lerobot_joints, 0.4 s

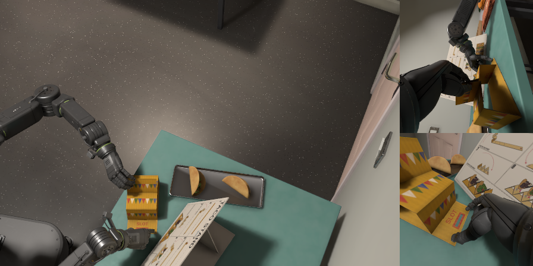R joints 76 10 -64 67 59 -63 50, 651 64 12, -7 41 -91, 98 18 0, 43, tips 15 1 105, 14 76 106, 5 37 61, -8 34 54, -18 33 49. L joints 55 61 -43 109 -91 35 129, 587 196 88, 74 -17 -66, -16 90 -41, 1, tips 13 -40 103, 17 -54 104, 4 -53 105, -10 -53 101, -23 -53 92. Torso joints 522. Base. Camera 931 -433 1592, -8 49 -87, 99 17 0
{"right_j1.pos": 76.3, "right_j2.pos": 10.3, "right_j3.pos": -64.2, "right_j4.pos": 67.1, "right_j5.pos": 58.8, "right_j6.pos": -62.8, "right_j7.pos": 50.0, "right_grip.pos": 53, "right_thumb_x.pos": 14.8, "right_thumb_y.pos": 0.9, "right_thumb_z.pos": 104.7, "right_index_x.pos": 14.5, "right_index_y.pos": 76.0, "right_index_z.pos": 105.7, "right_middle_x.pos": 5.0, "right_middle_y.pos": 36.9, "right_middle_z.pos": 61.0, "right_ring_x.pos": -8.2, "right_ring_y.pos": 33.9, "right_ring_z.pos": 54.1, "right_little_x.pos": -18.2, "right_little_y.pos": 33.2, "right_little_z.pos": 49.2, "left_j1.pos": 54.5, "left_j2.pos": 61.1, "left_j3.pos": -43.2, "left_j4.pos": 108.7, "left_j5.pos": -91.3, "left_j6.pos": 35.3, "left_j7.pos": 129.1, "left_grip.pos": 1, "left_thumb_x.pos": 13.1, "left_thumb_y.pos": -40.1, "left_thumb_z.pos": 102.7, "left_index_x.pos": 17.1, "left_index_y.pos": -53.8, "left_index_z.pos": 104.1, "left_middle_x.pos": 3.6, "left_middle_y.pos": -53.2, "left_middle_z.pos": 104.7, "left_ring_x.pos": -10.2, "left_ring_y.pos": -53.5, "left_ring_z.pos": 101.0, "left_little_x.pos": -23.3, "left_little_y.pos": -53.4, "left_little_z.pos": 92.1, "t1.pos": 522.2, "forward.pos": 0.0, "left.pos": 0.0, "turn_left.pos": 0.0}

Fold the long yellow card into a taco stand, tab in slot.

{"right_j1.pos": 75.7, "right_j2.pos": 9.7, "right_j3.pos": -64.7, "right_j4.pos": 66.0, "right_j5.pos": 58.7, "right_j6.pos": -62.6, "right_j7.pos": 49.7, "right_grip.pos": 49, "right_thumb_x.pos": 12.8, "right_thumb_y.pos": 3.8, "right_thumb_z.pos": 105.0, "right_index_x.pos": 12.1, "right_index_y.pos": 74.8, "right_index_z.pos": 105.7, "right_middle_x.pos": 4.9, "right_middle_y.pos": 36.9, "right_middle_z.pos": 61.6, "right_ring_x.pos": -8.3, "right_ring_y.pos": 34.2, "right_ring_z.pos": 54.7, "right_little_x.pos": -18.0, "right_little_y.pos": 33.2, "right_little_z.pos": 49.6, "left_j1.pos": 54.3, "left_j2.pos": 60.7, "left_j3.pos": -43.3, "left_j4.pos": 108.3, "left_j5.pos": -91.5, "left_j6.pos": 35.0, "left_j7.pos": 128.9, "left_grip.pos": 0, "left_thumb_x.pos": 14.6, "left_thumb_y.pos": -52.4, "left_thumb_z.pos": 97.1, "left_index_x.pos": 17.0, "left_index_y.pos": -47.8, "left_index_z.pos": 102.3, "left_middle_x.pos": 3.3, "left_middle_y.pos": -46.6, "left_middle_z.pos": 101.8, "left_ring_x.pos": -10.6, "left_ring_y.pos": -52.8, "left_ring_z.pos": 100.7, "left_little_x.pos": -23.3, "left_little_y.pos": -53.4, "left_little_z.pos": 92.1, "t1.pos": 521.4, "forward.pos": 0.0, "left.pos": 0.0, "turn_left.pos": 0.0}
